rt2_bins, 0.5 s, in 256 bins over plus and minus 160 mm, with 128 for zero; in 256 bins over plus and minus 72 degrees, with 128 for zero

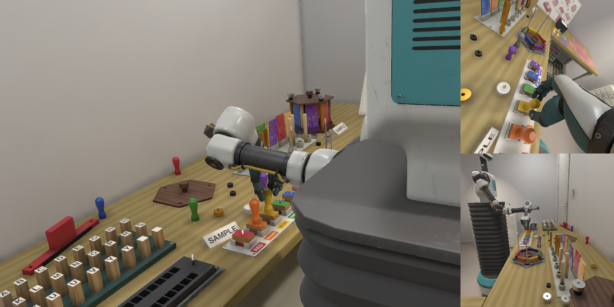R 460 -347 85, 0 1 -100, -18 -98 -1, 25, tips 13 26 124, 24 66 126, 6 67 125, -10 42 56, -22 41 51. Base. Camera -100 548 546, 56 -76 -32, -82 -56 -10

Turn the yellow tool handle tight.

0 128 128 128 129 128 232 170 128 129 128 128 128 128 128 127 128 128 127 131 128 127 132 128 128 128
